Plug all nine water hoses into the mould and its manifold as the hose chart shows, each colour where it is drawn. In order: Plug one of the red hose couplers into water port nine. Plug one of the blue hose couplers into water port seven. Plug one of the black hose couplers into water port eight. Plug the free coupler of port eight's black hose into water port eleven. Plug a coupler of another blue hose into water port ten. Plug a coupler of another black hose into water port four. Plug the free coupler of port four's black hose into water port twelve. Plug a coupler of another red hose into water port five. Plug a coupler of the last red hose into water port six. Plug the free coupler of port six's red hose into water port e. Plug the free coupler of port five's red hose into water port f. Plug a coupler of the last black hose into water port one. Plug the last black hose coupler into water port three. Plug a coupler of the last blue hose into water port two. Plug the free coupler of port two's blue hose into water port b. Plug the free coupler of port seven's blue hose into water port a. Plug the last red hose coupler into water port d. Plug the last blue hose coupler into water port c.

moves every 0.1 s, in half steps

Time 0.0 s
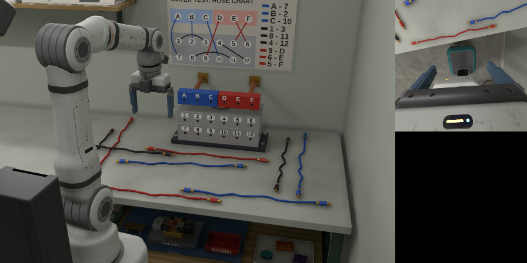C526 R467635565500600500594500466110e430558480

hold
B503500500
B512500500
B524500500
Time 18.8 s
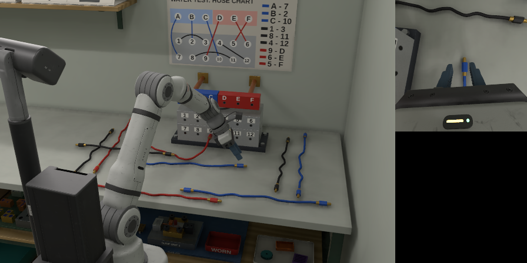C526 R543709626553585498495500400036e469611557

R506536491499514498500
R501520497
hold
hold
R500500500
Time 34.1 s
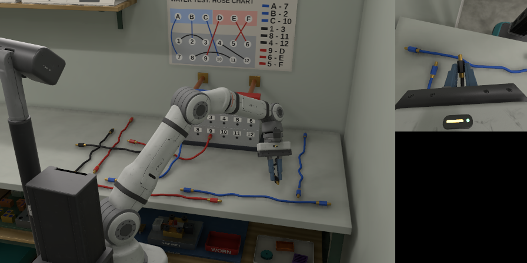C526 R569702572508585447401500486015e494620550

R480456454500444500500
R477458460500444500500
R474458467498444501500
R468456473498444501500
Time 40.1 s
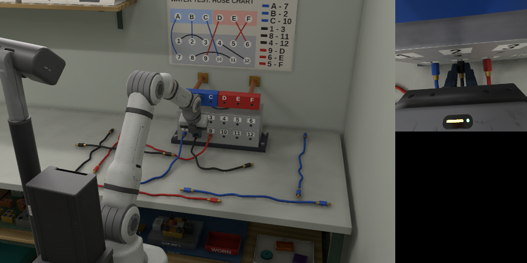C526 R501705668512586550597500477015e462611562

R500498496
hold
hold
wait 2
R501498497500500500520
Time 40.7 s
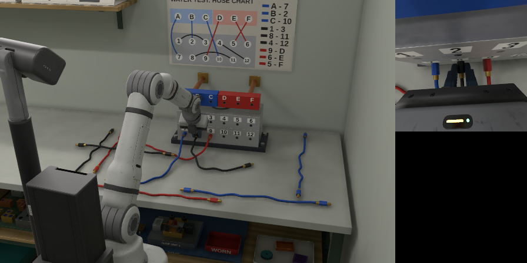C526 R501705668512585551597500477016e462611561

R500498500
hold
R501498497
R503482486500502500500
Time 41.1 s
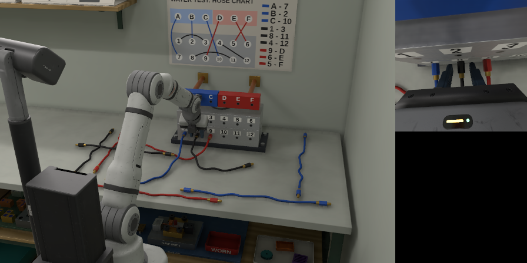C526 R501705668512585551597500477036e462611561

R508464471500508500500
R525456453500522500500
R546458442500536500500
R563468436500546500500
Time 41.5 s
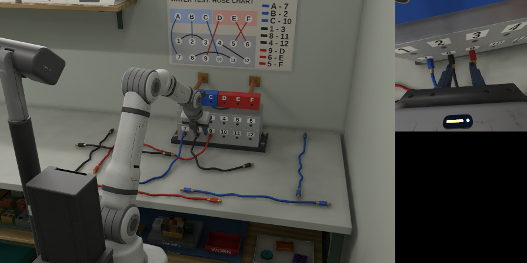C526 R506697658520585549593500462036e460606553

R573478432499552498500
R579486428499554498500
R580492425500556500500
R576494423500556500500
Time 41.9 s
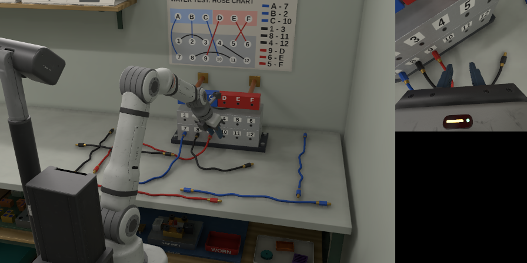C526 R521693645535585539574500433036e460603546

R573496425499556498500
R566498429499558498500
R559500433500556500500
R550510442500550500500
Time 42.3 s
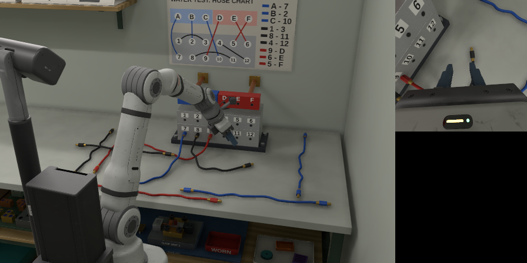C526 R537693627549585519536501407036e463603544

R541522450499542498500
R525530469497528499500
R512530485500514500500
R504518495500504500500
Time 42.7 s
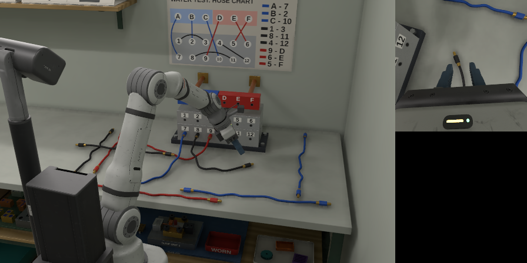C526 R543698620552585508514500401036e466604547

R500506500
hold
R498500501
R500500500
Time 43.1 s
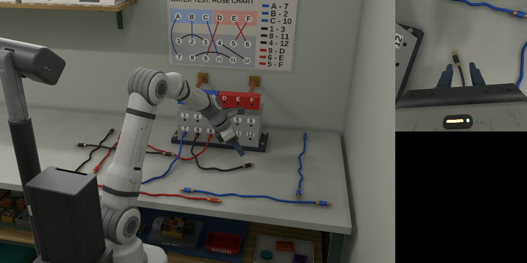C526 R543699619552585507514500401036e466605547

R509504506500490500500
R519512514500480500500
R527536520500468500500
R531558525500460500500
